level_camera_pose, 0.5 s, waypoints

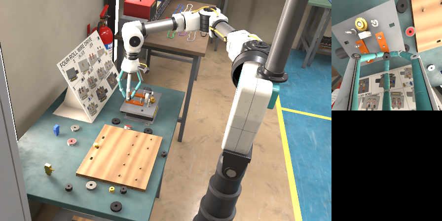R -72 820 1257, -1 100 0, -87 -1 -50, 18, tips 0 -16 199, 13 8 199, -13 8 199. Camera 918, 7 57 82, 99 -12 0
R482705564499600500413499450018t500500500i500500500m500500500

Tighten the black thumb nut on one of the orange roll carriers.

R482705564499600500413499451028t500495500i505503500m495503500
